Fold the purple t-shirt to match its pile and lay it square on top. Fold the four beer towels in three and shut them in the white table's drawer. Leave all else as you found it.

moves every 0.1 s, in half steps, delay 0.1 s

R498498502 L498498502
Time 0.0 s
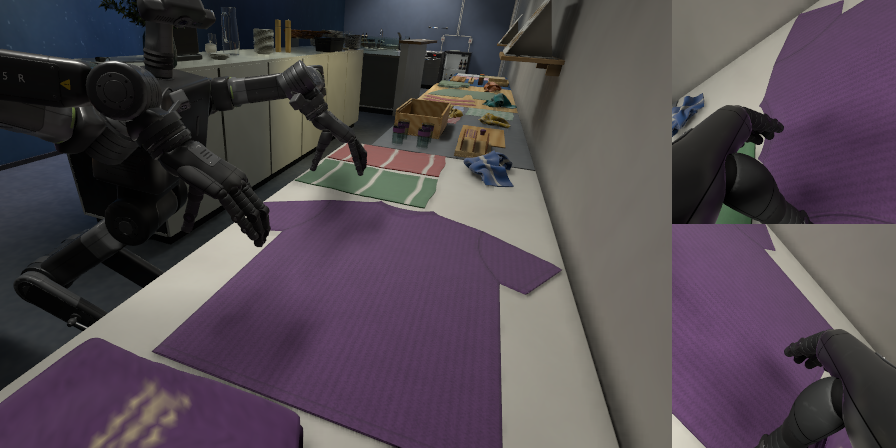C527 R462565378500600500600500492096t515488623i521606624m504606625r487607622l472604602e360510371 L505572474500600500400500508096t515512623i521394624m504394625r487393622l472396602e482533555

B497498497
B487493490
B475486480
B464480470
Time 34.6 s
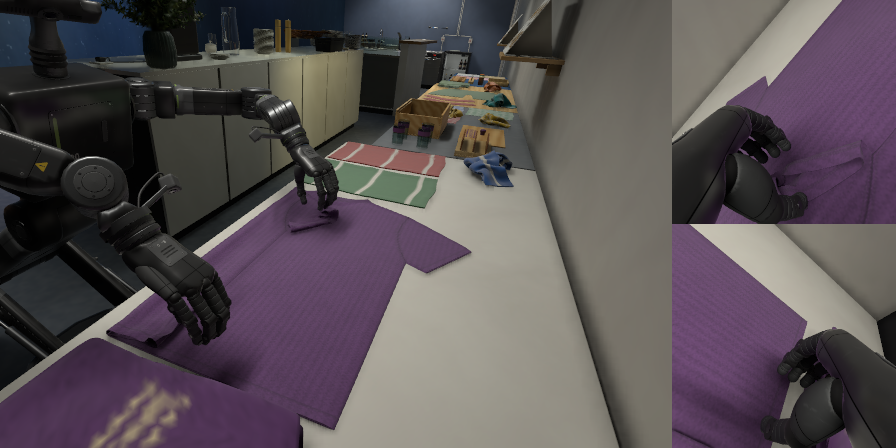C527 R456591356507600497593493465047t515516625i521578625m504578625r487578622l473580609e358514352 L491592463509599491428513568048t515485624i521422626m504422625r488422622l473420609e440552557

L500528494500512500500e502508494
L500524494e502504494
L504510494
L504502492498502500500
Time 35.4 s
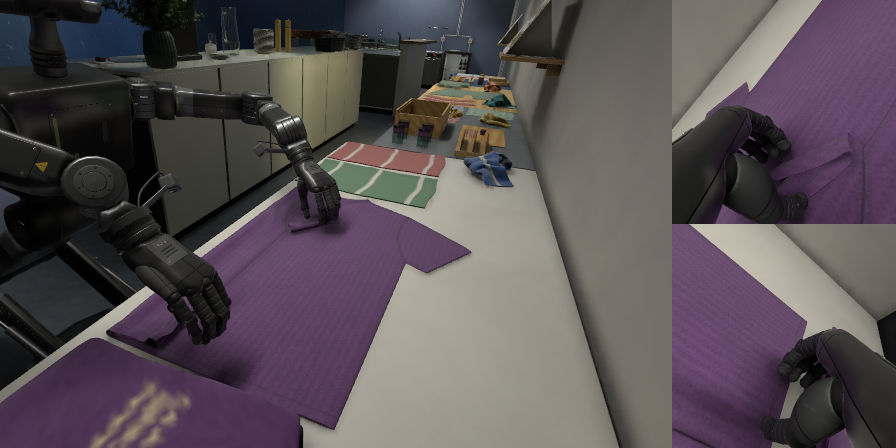C527 R456591356507600497593493465047t515516625i521578625m504578625r487578622l473580609e358514352 L493600460509599490435513575048t515485624i521422626m504422625r488422622l473420609e441554555

L516496478
L516496480
L516496480
L514498480
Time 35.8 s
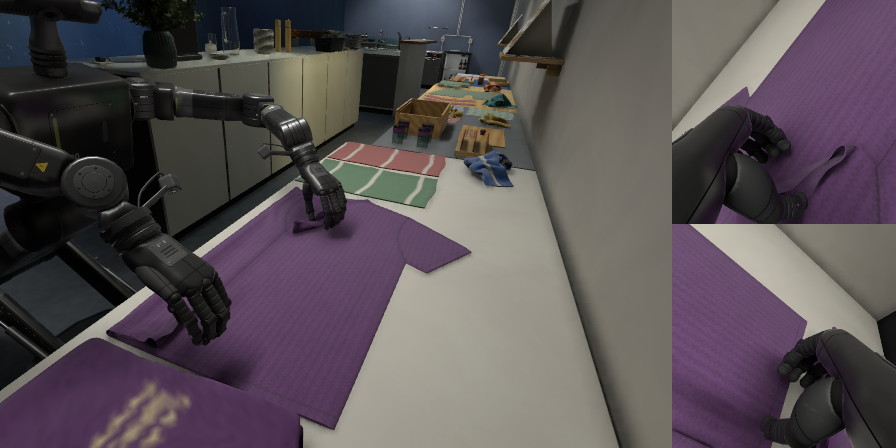C527 R456591356507600497593493465047t515516624i521578625m504578625r487578622l473580609e358514352 L497600455508599490435513575048t515485624i521422626m504422625r488422622l473420609e442555549

L514498478
L516498480
L516496480
L516496480
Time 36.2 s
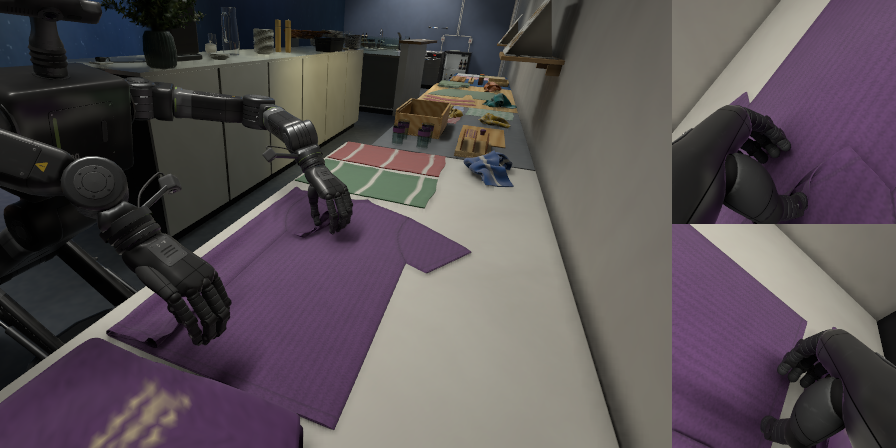C527 R456591356507600497593493465047t515516624i521578625m504578625r487578622l473580609e358514352 L501600451508599490435513575048t515485624i521422626m504422625r488422622l473420609e444555544

L516498480
L514498480
L514498480
L514498480
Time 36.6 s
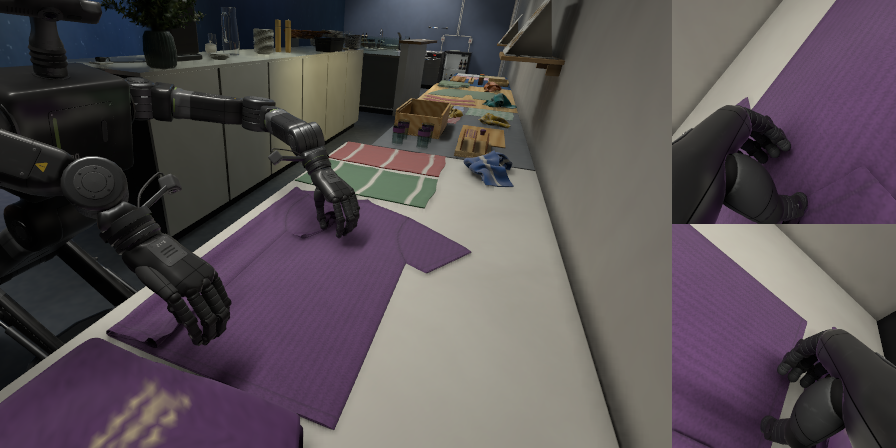C527 R456591356507600497593493465047t515516625i521578625m504578625r487578622l473580609e358514352 L504600446508599490435513575048t515485624i521422626m504422625r488422622l473420609e445555538

L514498482
L512498486
L508496490
L506496494
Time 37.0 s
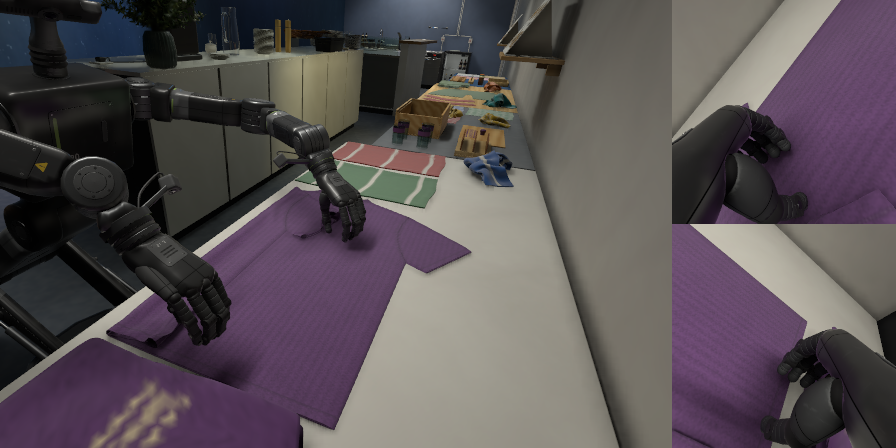C527 R456591355507600497593493465047t515516625i521578625m504578625r487578622l473580609e358514352 L508600442508599490435513575048t515485624i521422626m504422625r488422622l473420609e446555532

hold
hold
L498498502
hold
hold
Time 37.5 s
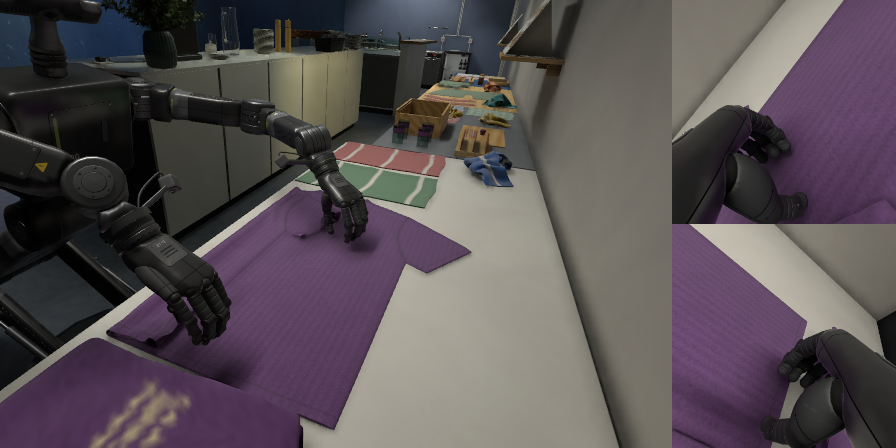C527 R456591355507600498593493465047t515516624i521578625m504578625r487578622l473580609e358514352 L509600441509599490435514575048t515485624i521422626m504422625r488422622l473420609e446555531

L498492506500496500500
L498484512500494500500
L496476518500492500500e502480514
L494472524500488500500e500478520
L491468530500484498500
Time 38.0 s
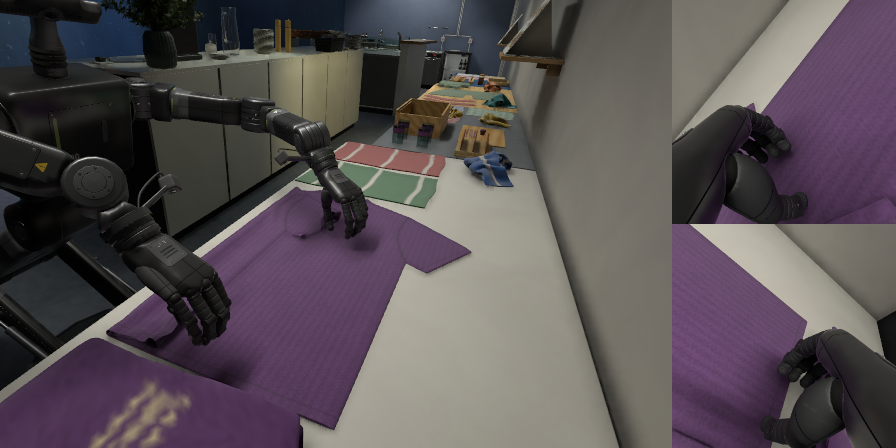C527 R456591355507600498593493465047t515516625i521578625m504578625r487578622l473580609e358514352 L508597443509599490432513572048t515485624i521422626m504422625r488422622l473420609e446553533

L489468534500482498500
L487478540500482500500
L485486542500482500500
L481494544500482500500
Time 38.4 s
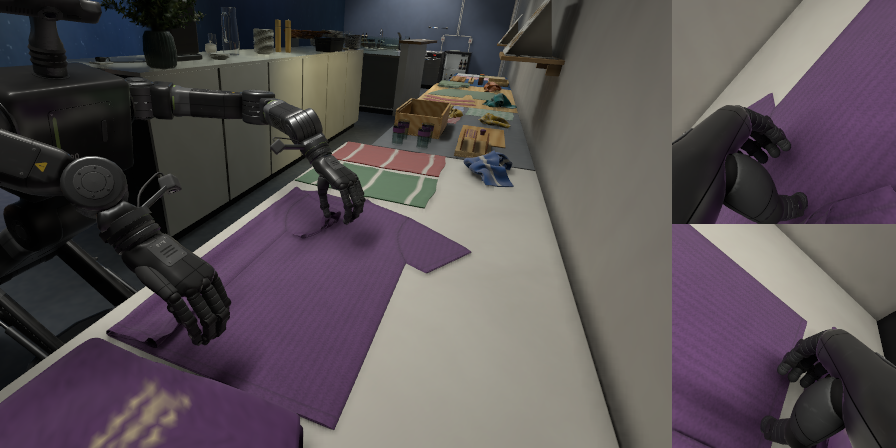C527 R456591355507600498593493465047t515516625i521578625m504578625r487578622l473580609e358514352 L507591450511599491424514563048t515485624i521422626m504422625r488422622l473420609e445550539

L477498548500482500500
L473500552500482502500
L471504552500482502500
L473504550502482500500
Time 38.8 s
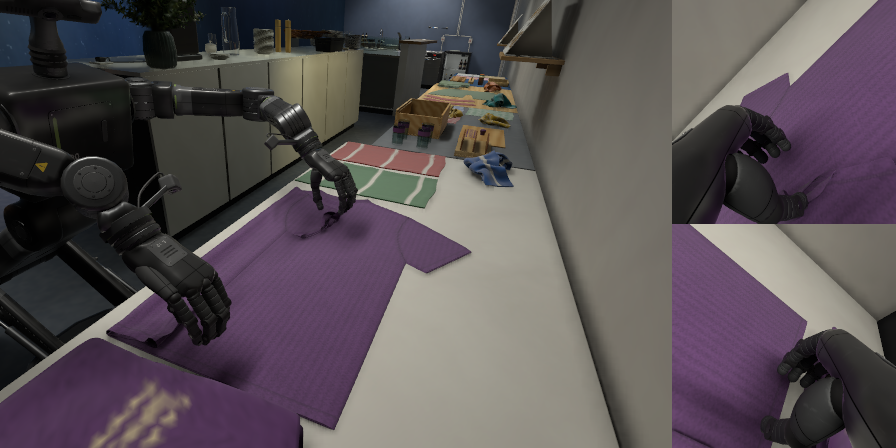C527 R456591356507600498593493465047t515516625i521578625m504578625r487578622l473580609e358514352 L502591459512599492416514553048t515485624i521422626m504422625r488422622l473420609e443550549

L477506544502482500500
L483508536500484500500
L490512526500486500500e494500516
L496520518500488500500e498502506
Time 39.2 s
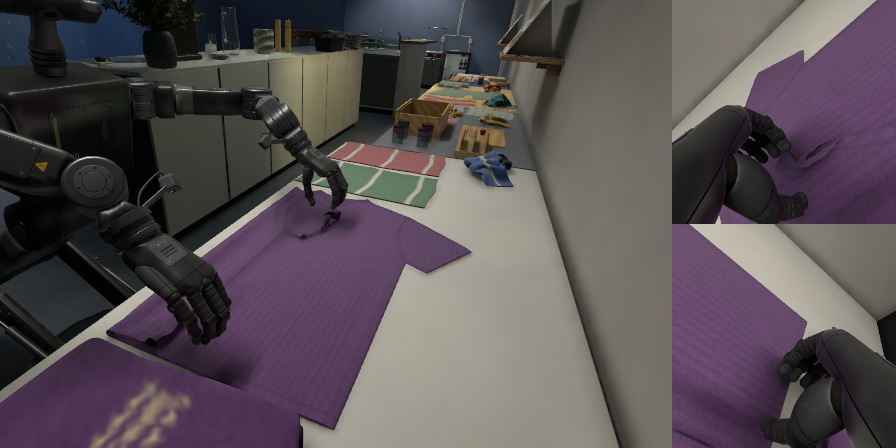C527 R456591356507600497593493465047t515516624i521578625m504578625r487578622l473580609e358514352 L498593468513599494410514542048t515485624i521422626m504422625r488422622l473420609e440551556

L498526510500492502500
L498526508500494502500
L500518504500496500500
L502510502
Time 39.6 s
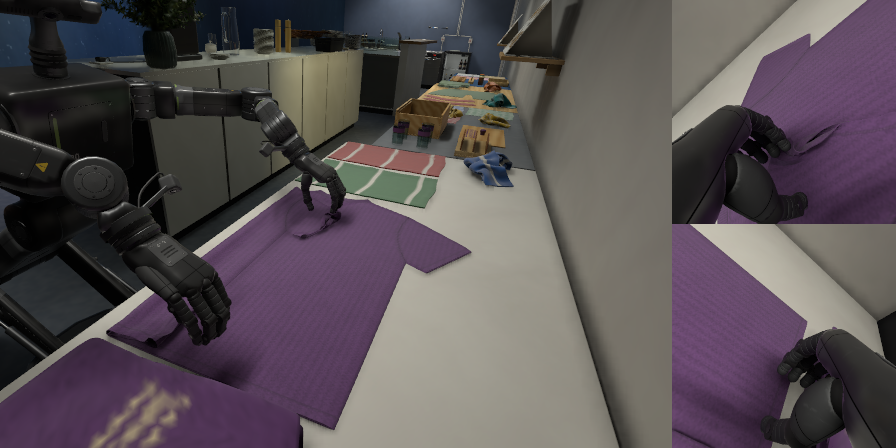C527 R456591356507600497593493465047t515516624i521578625m504578625r487578622l473580609e358514352 L497598471513599495407514535048t515485624i521422626m504422625r488422622l473420609e440552557

L506502498
L510498496
L516498492
L520498490
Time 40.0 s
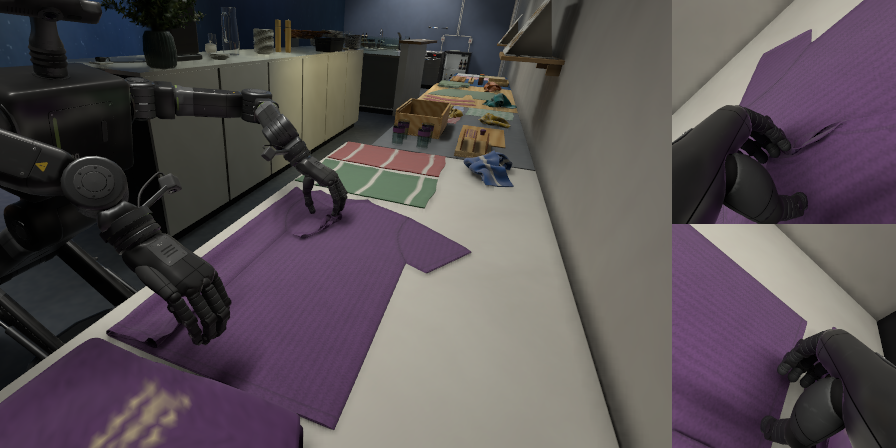C527 R456591356507600497593493465047t515516624i521578625m504578625r487578622l473580609e358514352 L499600471513599495407514535048t515485624i521422626m504422625r488422622l473420609e440553556

L524498490
L526496490
L526496490
L526498490
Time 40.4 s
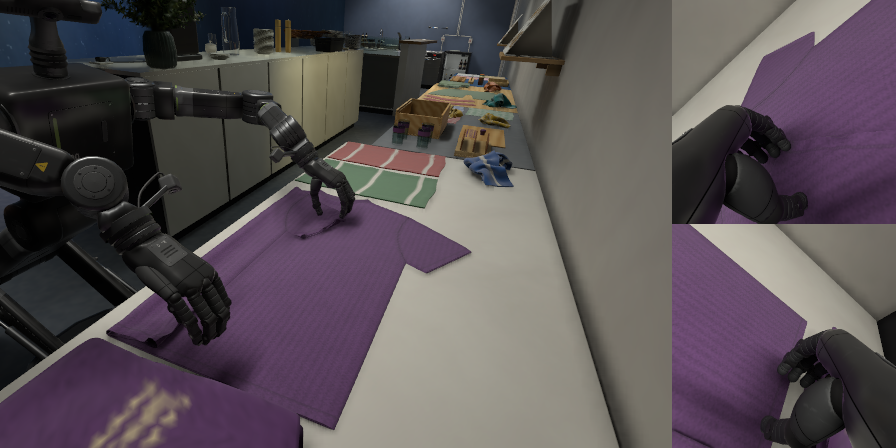C527 R456591356507600497593493465047t515516625i521578625m504578625r487578622l473580609e358514352 L504600469513599495407514535048t515485624i521422626m504422625r488422622l473420609e442553552

L524498490
L524498490
L526498490
L526498490e506494474
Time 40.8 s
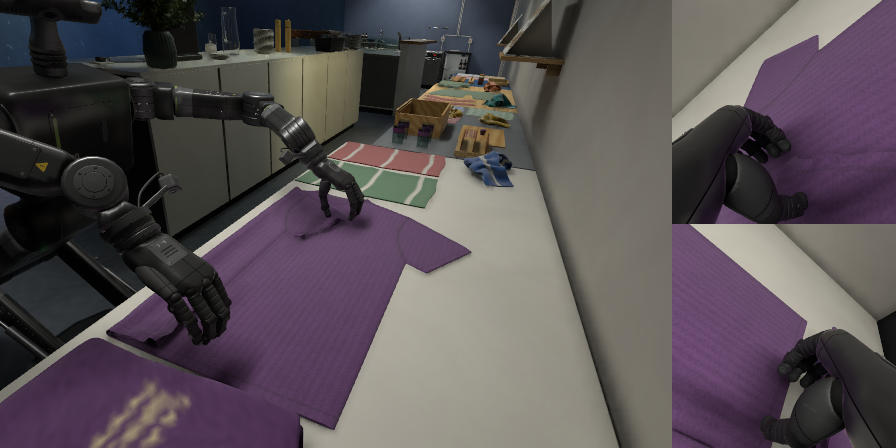C527 R456591356507600497593493465047t515516624i521578625m504578625r487578622l473580609e358514352 L510600467513599495407514535048t515485624i521422626m504422625r488422622l473420609e443553548

L526498490
L526496490
L524498490
L524496490
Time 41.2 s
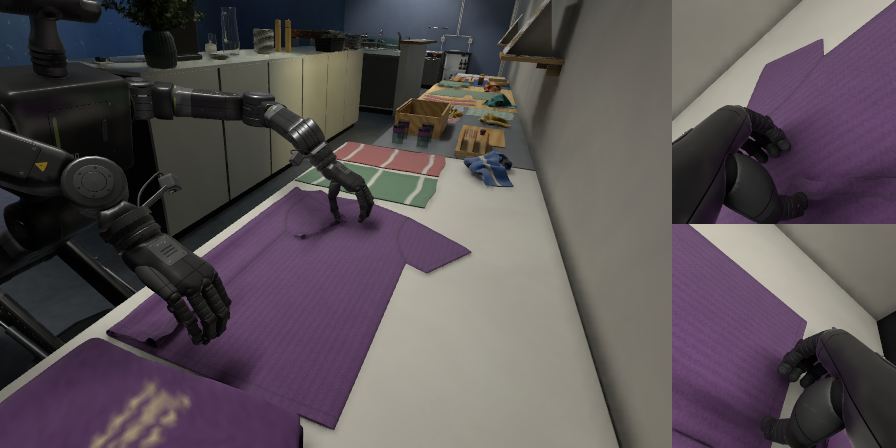C527 R456591356507600497593493465047t515516625i521578625m504578625r487578622l473580609e358514352 L515600464513599495407514535048t515485624i521422626m504422625r488422622l473420609e444553543

L526496490
L526496490
L524498490
L522498490
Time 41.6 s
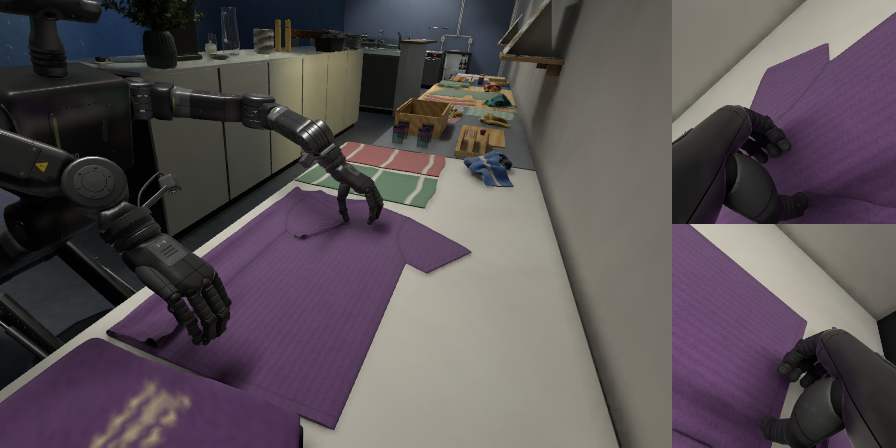C527 R456591356507600497593493465047t515516625i521578625m504578625r487578622l473580609e358514352 L521600462513599495407514535048t515485624i521422626m504422625r488422622l473420609e445553537

L518498492t500499500
L514498496
L508498498
L504496500
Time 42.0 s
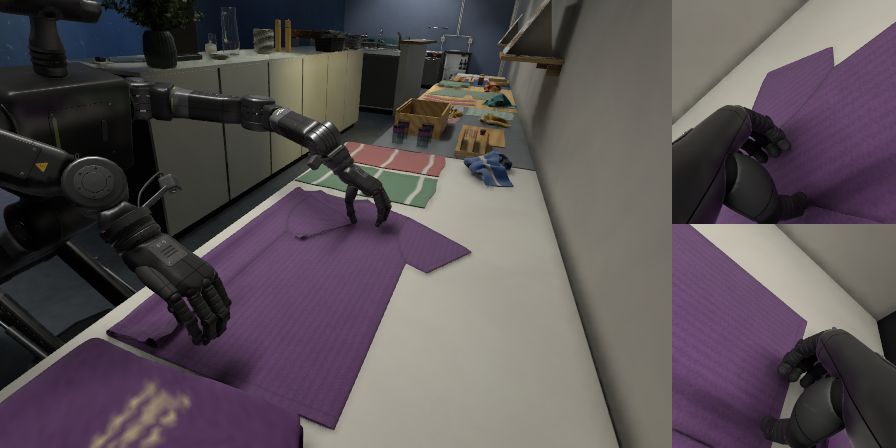C527 R456591356507600497593493465047t515516625i521578625m504578625r487578622l473580609e358514352 L525600460513599495407514535047t515484624i521422626m504422625r488422622l473420609e446553532

hold
hold
hold
R506500492502500506500t500504500i500498500m500497500r500497500l500499500 L508466496506500512500t500497500i500503500m500503500r500503500l500501500
